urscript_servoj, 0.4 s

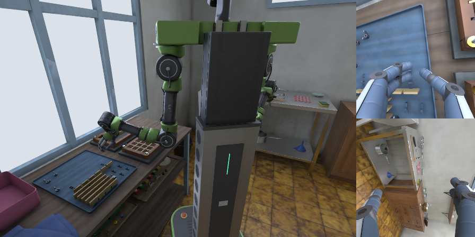R joints 48 2 131 0 -99 0, 432 -609 306, 65 -71 -28, 19 -21 96, 126, tips 0 -75 146, 12 74 147, -12 74 147. L joints 77 -3 114 31 -107 57, 226 622 100, 8 47 -88, 67 -68 -30, 13, tips 0 16 145, 12 -15 147, -12 -15 146. Torso joints 619. Base. Camera -791 317 721, 91 -14 -40, -15 -99 -1
servoj([0.8368, 0.0429, 2.2855, 0.0035, -1.7363, -0.0004]) # right
rq_move(0) # right
set_thumb([0.000, -0.075, 0.146]) # right
set_index([0.012, 0.074, 0.147]) # right
set_middle([-0.012, 0.074, 0.147]) # right
servoj([1.3452, -0.0452, 1.9962, 0.5475, -1.8598, 0.9936]) # left
rq_move(228) # left
set_thumb([0.000, 0.016, 0.145]) # left
set_index([0.012, -0.015, 0.147]) # left
set_middle([-0.012, -0.015, 0.146]) # left
set_torso([0.619])
set_base([0.000, 0.000, 0.0000])

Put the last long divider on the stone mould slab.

servoj([1.4802, -0.0294, 1.9828, 0.6881, -1.7298, 1.5477]) # left
rq_move(227) # left
set_middle([-0.012, -0.015, 0.147]) # left
set_base([0.000, 0.000, -0.0003])
